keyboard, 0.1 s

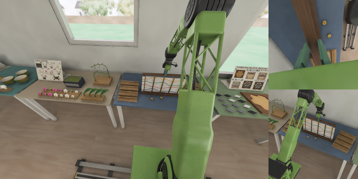R 332 564 807, 1 100 -1, -11 0 -99, 27. Base. Camera 1588, 0 70 72, 100 0 0

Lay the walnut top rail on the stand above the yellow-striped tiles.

> f2 x9
